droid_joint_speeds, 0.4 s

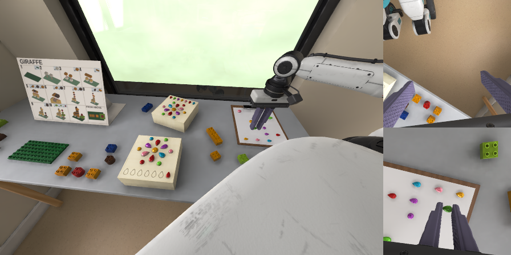R joints 76 108 -78 118 93 -87 48, 277 -509 71, 1 0 -100, 61 79 0, 18. L joints 132 61 -94 111 -58 113 -125, 344 290 299, 0 0 -100, 0 100 0, 128. Torso joints 238. Base. Head -37 46. Camera 134 -49 468, 55 -42 -72, -61 -80 0

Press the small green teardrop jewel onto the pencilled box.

[0.06, -0.45, 0.39, 0.53, 0.17, -0.35, 0.11, 1.00, 0.00, 0.00, 0.00, 0.00, 0.00, 0.00, 0.00, 0.00, 0.000, 0.000, 0.000, 0.000, 0.00, 0.00]
